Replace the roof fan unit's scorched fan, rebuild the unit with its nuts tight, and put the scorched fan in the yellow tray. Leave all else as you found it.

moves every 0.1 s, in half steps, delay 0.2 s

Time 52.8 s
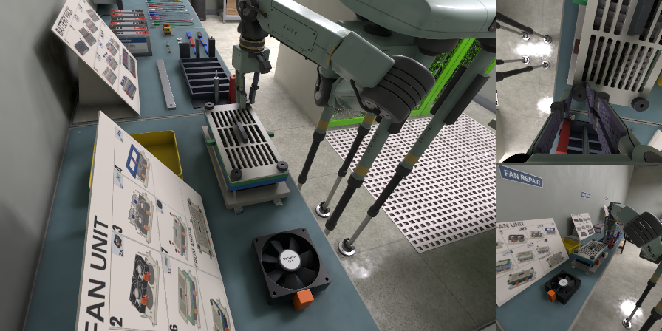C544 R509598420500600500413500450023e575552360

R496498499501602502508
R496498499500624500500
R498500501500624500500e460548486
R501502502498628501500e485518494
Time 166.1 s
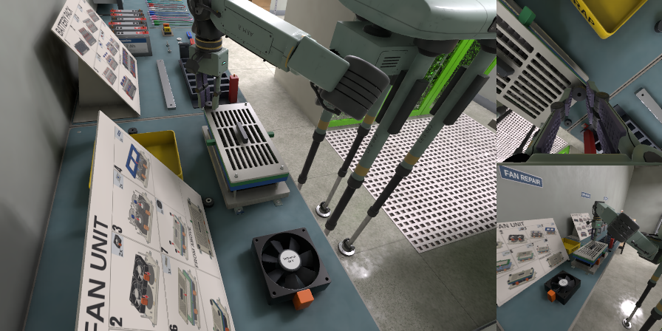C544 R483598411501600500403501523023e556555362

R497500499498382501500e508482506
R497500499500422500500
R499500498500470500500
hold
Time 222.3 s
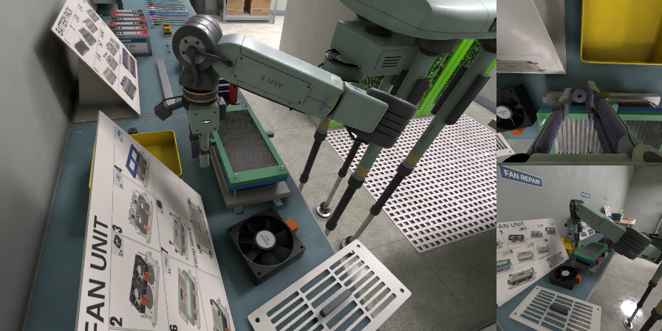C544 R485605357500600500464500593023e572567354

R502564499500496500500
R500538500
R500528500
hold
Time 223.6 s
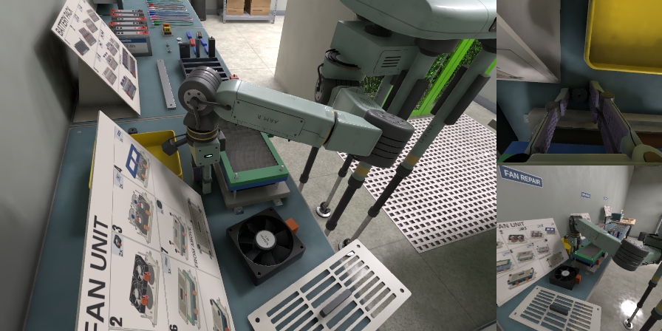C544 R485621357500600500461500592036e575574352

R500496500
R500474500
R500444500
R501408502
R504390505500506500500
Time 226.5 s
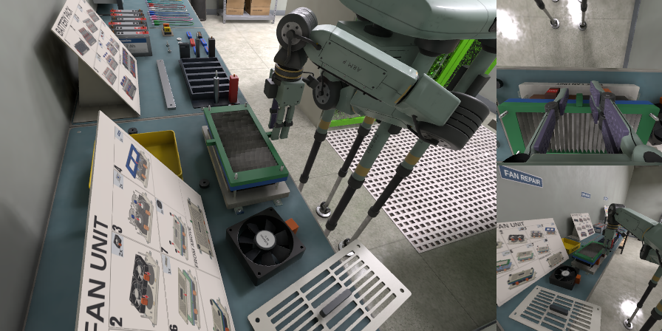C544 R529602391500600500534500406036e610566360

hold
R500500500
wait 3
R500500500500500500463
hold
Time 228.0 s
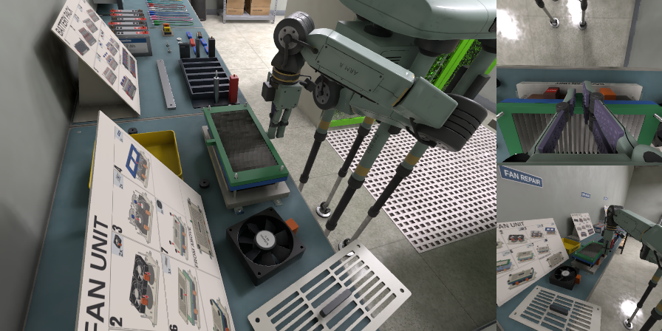C544 R528603391500600500534500406011e610566359

hold
R500498500
R500488500
R500478500
R500470500
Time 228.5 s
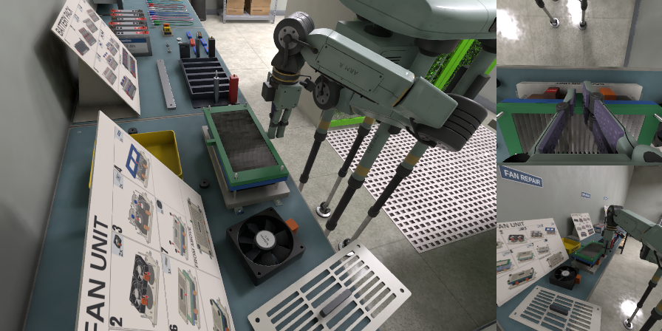C544 R528603391500600500534500406011e609566359

R500466500
R500464500e498480507
R500468500e498480507
R500482500
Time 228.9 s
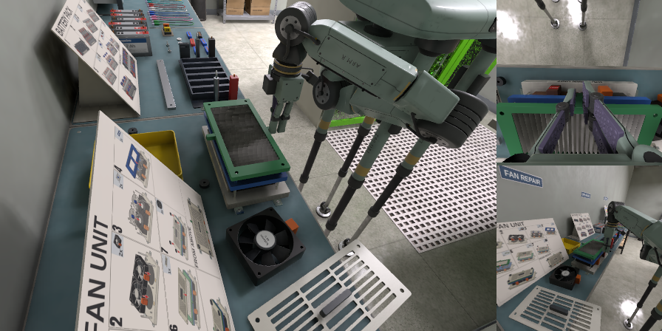C544 R528596391500600500534500406011e608563360

hold
R499498498
hold
R496496501501498502500
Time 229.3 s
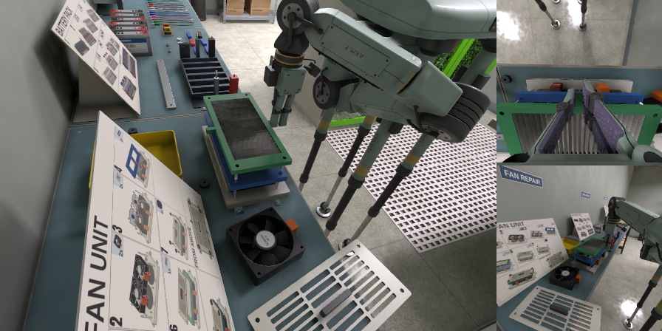C544 R528593391500600500534500406011e608562361

R478486505501488502500
R452476507498474501500e451472497
R415478511498460501500e407474487
R387490514500452500500e379482483
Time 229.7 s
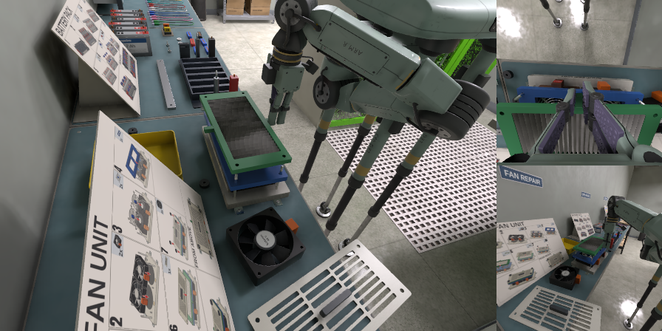C544 R524591391500600500542500409011e604558361

R368498514501444502500e363490486
R367502510499444503500e372486502
R361500508499442504500
R361500502499440504500e382482524
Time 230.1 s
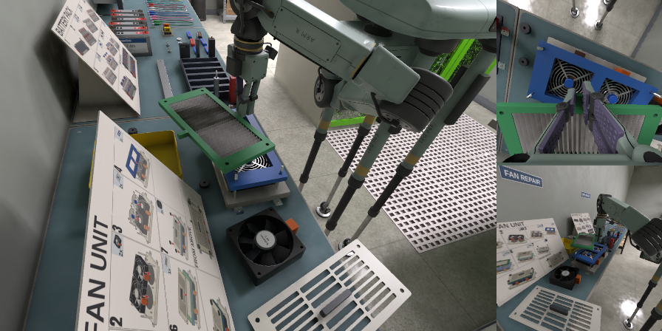C544 R499589394501600500572499431011e578555359

R363500495499442503500e382498524
R364502490499442503500e382500533
R362504489499442503500e389494545
R365506488497442503500
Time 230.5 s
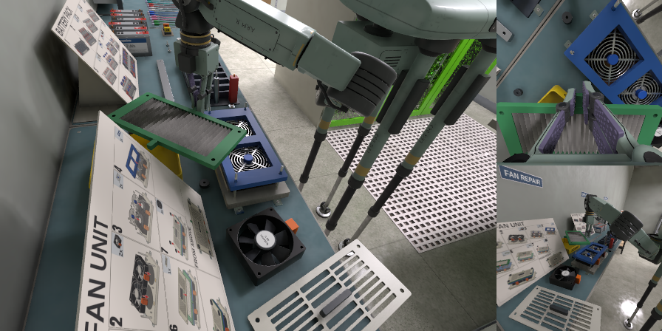C544 R471589393502600501594499466011e552553365

R363516486497440503500
R369530486497442503500
R389550488497446503500
R410568490499450503500
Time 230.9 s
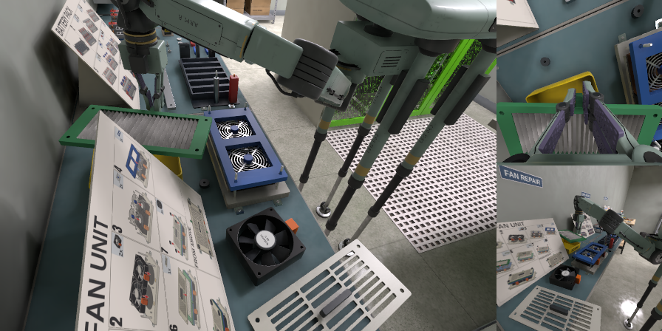C544 R444592391501600501600499507011e530554377

R447570492499464503500
R477562495499478503500
R497544497
R500530500
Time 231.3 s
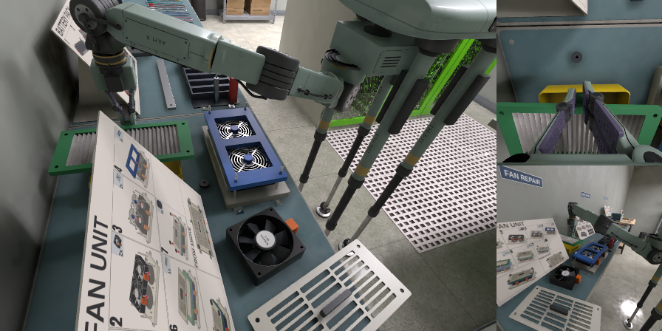C544 R431605390500600500595500533011e520561381

R500514500
hold
hold
hold
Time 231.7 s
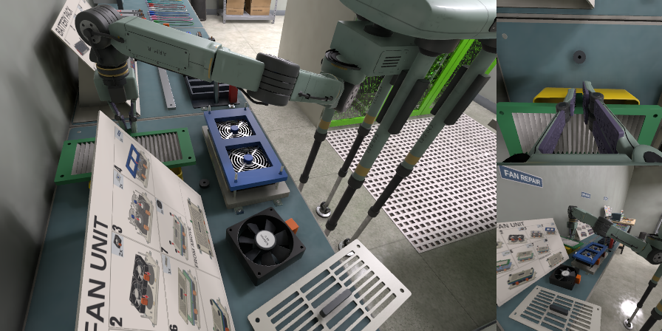C544 R431609390500600500594500534011e520563380

R500502500500500500532
hold
hold
hold
hold
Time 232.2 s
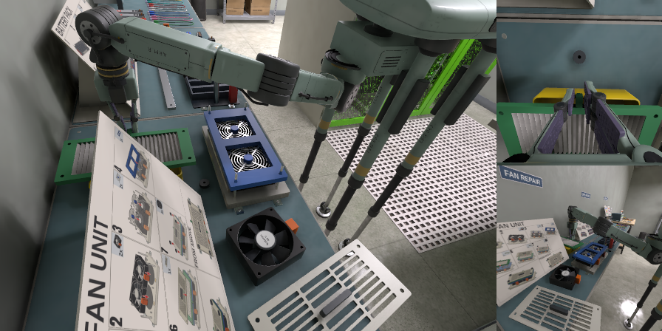C544 R431609390500600500594500534024e520563380

hold
hold
hold
R500496500
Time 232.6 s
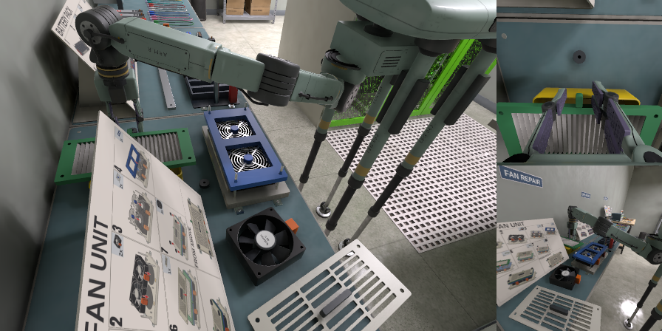C544 R431609390500600500594500534043e520563380

R501474504500494500500
R507450508500484500500
R535430503500464500500
R568428494500448500500
R601440488500436500500e589462450
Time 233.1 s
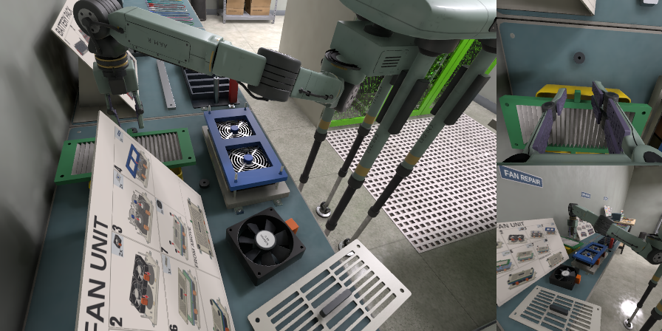C544 R434601391500600500590500545043e522558381

R618460488502432499500e601482437
R626480486501432497500e610494436
R632488486501430497500e613502440
R632494486501430497500e613508448
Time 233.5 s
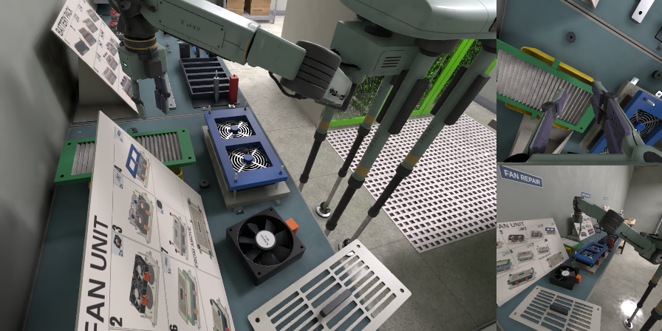C544 R456592388499600500560501580043e542553369

R634498485502430499500
R632502486501430497500e626498473
R630504486501430497500e621510477
R622516487501434497500e614522481
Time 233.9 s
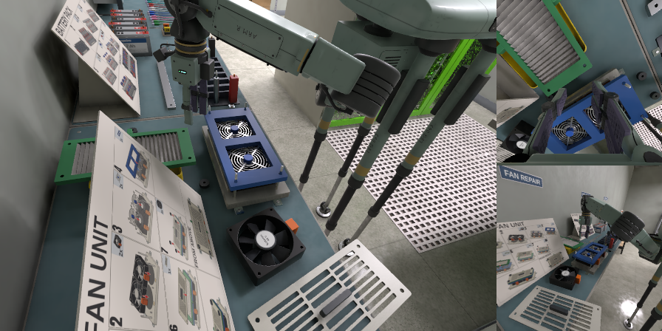C544 R483591385499600499516501599043e567552361

R609528487501440497500e601538481
R577544491501452497500e573542484
R540554495501468497500
R516552499501484497500
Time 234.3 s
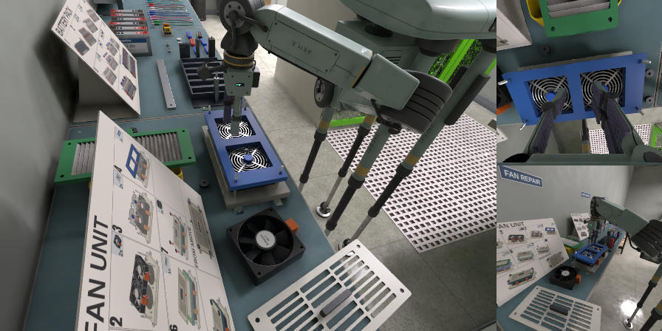C544 R504596383499600499475500597043e588559357

R506540500
R503526501
R500518500
R500510500
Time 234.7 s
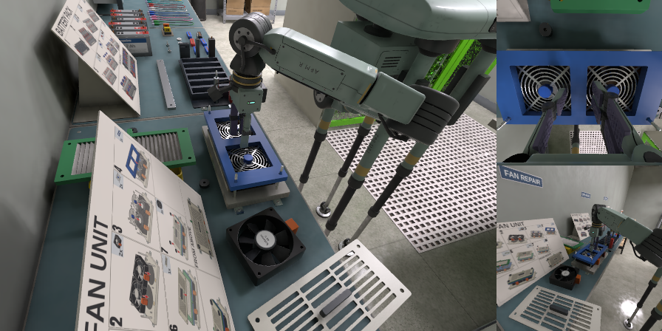C544 R506605383500600500468500595043e590562356

R500506500
hold
hold
hold
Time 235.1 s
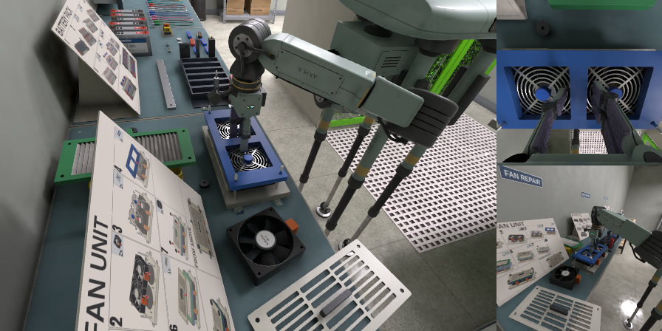C544 R506606383500600500468500595043e591563356

R500500500500500500460
R500500500500500500460
R500500500500500500460
R500500500500500500462
hold
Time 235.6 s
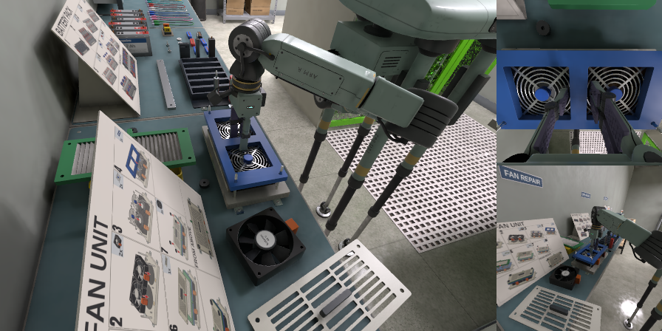C544 R506606383500600500468500595030e591563356

hold
hold
hold
R500488500
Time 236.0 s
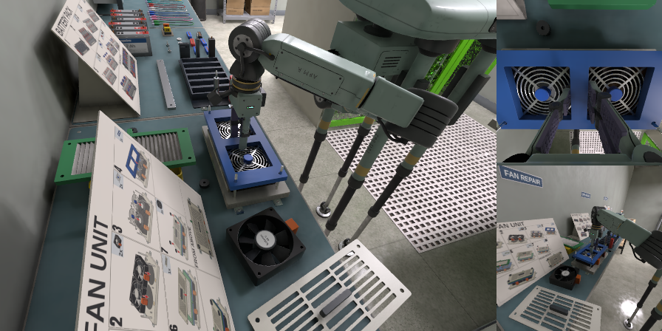C544 R506606383500600500468500595027e591563356

R500466500
R500448500
R498438501
R482442496
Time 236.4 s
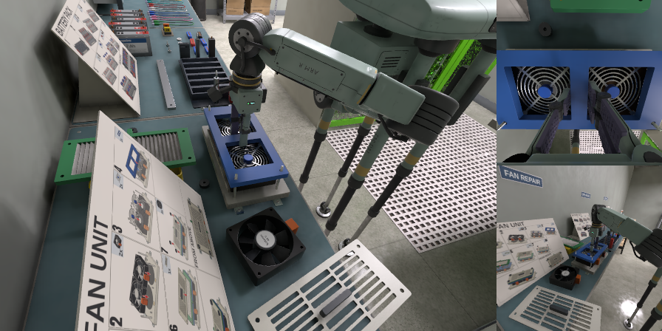C544 R506601383500600500468500595027e590561357

R450450489
R425468483500490500500
R416484481500476500500
R420494482498460501500
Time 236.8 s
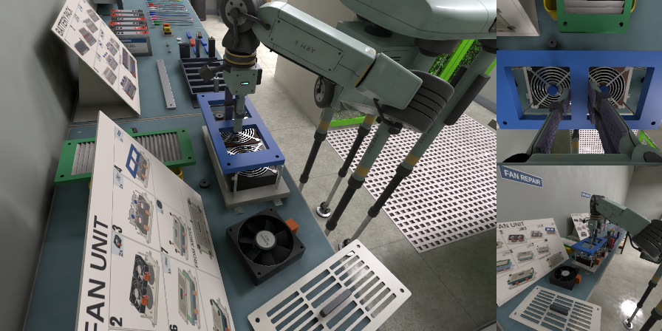C544 R498591381500600500466500594027e581555359

R425498483498444501500e435492509
R429500483499434503500e438506504
R431502483501430502500e441502507
R434502484498432501500e447490518
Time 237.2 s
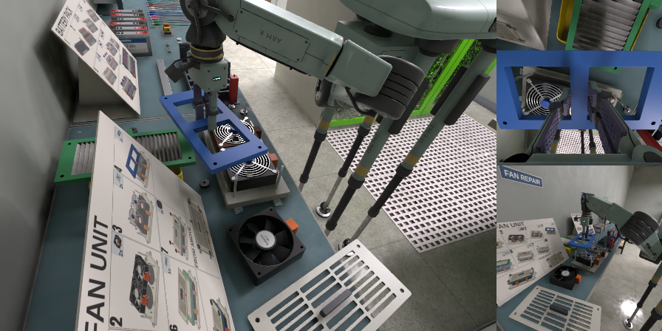C544 R482590377501600500435500576027e567553361

R434500484498434501500e442500515
R432500485498432501500e437512513
R434502484501432502500e438508516
R434504484498432501500e442500523
